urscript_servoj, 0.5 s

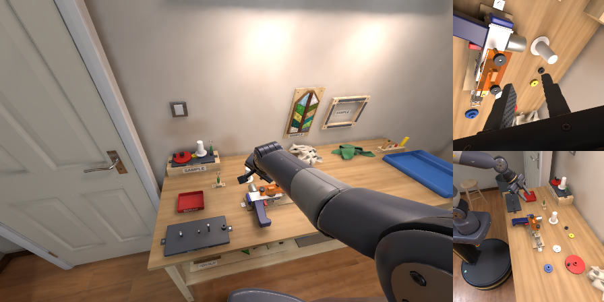R joints -18 6 102 -13 40 57, 484 104 1060, 55 3 -84, 43 85 31, 35. Torso joints 460. Base. Camera 27 166 1501, 80 12 -59, 14 -99 0
servoj([-0.3127, 0.1023, 1.7877, -0.2255, 0.6987, 0.9975])
rq_move(173)
set_torso([0.460])
set_base([0.000, 0.000, 0.0000])

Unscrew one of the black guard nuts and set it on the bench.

servoj([-0.2079, 0.2623, 1.5941, -0.0783, 0.9082, 1.5806])
